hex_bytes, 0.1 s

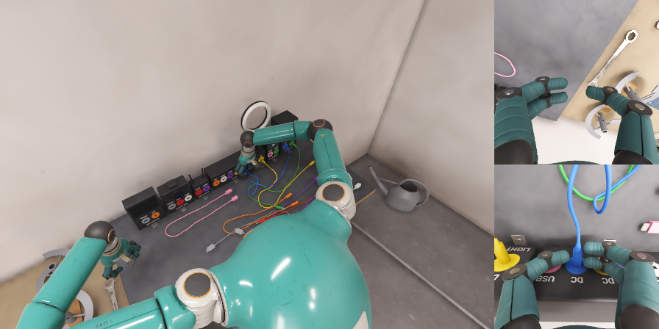R -58 954 875, -9 99 11, -76 0 -65, 19, tips 0 -19 130, 12 17 130, -12 17 130. L -463 848 366, -11 99 6, -52 -1 -85, 24, tips 0 21 130, 12 -20 131, -12 -20 131. Base. Camera 994, -4 72 69, 100 6 0

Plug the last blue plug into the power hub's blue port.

8128007EB800800800D458008008008007EA7F88007E9801800800800800800800CE0800800800800800800800800800800800800
